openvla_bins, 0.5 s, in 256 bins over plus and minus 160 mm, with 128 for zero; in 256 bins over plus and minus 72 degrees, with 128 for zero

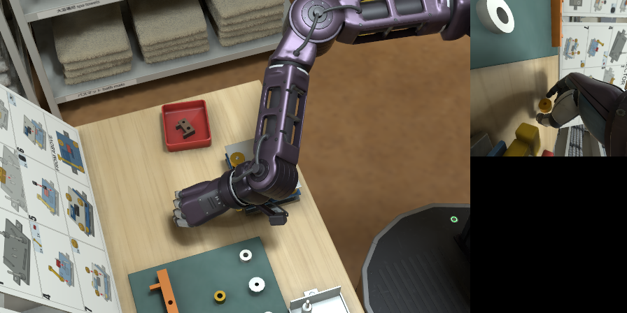R -79 91 1240, -36 1 93, -81 49 -32, 22, tips 12 15 104, 13 63 105, 5 37 62, -8 34 55, -18 33 50. Base. Camera 1923, -3 -58 -81

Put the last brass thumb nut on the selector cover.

127 128 129 128 128 128 66 128 129 128 128 126 128 128 128 128 128 128 128 128 128 128 128 128 128
